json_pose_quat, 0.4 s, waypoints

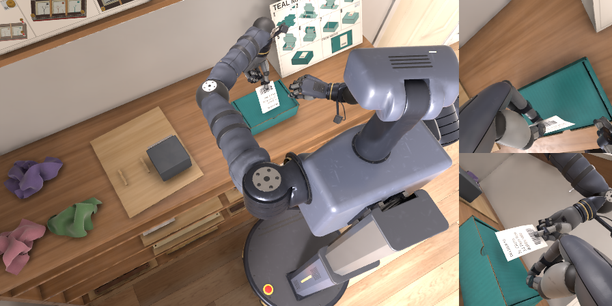R 475 -89 114, 52 41 -75, 37 69 62, 0, tips 15 40 124, 17 49 125, 7 44 72, -10 40 64, -21 39 58. L 522 3 155, -70 -6 -71, -65 -35 68, 0, tips 15 -37 124, 17 -47 124, 6 -45 63, -10 -43 56, -22 -42 51. Base. Camera -151 394 1171, 41 -15 -90, -37 -93 -1
{"right": {"position": [0.475, -0.089, 0.114], "rotation": [0.201, 0.270, 0.897, 0.287], "gripper": 0.000, "thumb": [0.015, 0.040, 0.124], "index": [0.017, 0.049, 0.125], "middle": [0.007, 0.044, 0.072], "ring": [-0.010, 0.040, 0.064], "little": [-0.021, 0.039, 0.058]}, "left": {"position": [0.522, 0.003, 0.155], "rotation": [0.241, 0.766, -0.516, -0.296], "gripper": 0.000, "thumb": [0.015, -0.037, 0.124], "index": [0.017, -0.047, 0.124], "middle": [0.006, -0.045, 0.063], "ring": [-0.010, -0.043, 0.056], "little": [-0.022, -0.042, 0.051]}, "base": [0.000, 0.000, 0.000]}

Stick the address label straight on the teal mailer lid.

{"right": {"position": [0.475, -0.090, 0.114], "rotation": [0.201, 0.270, 0.897, 0.288], "gripper": 0.001, "thumb": [0.015, 0.043, 0.123], "index": [0.018, 0.049, 0.125], "middle": [0.007, 0.044, 0.071], "ring": [-0.010, 0.041, 0.063], "little": [-0.021, 0.040, 0.057]}, "left": {"position": [0.522, 0.001, 0.155], "thumb": [0.018, -0.050, 0.119], "index": [0.018, -0.042, 0.122], "ring": [-0.010, -0.044, 0.055], "little": [-0.021, -0.041, 0.051]}}
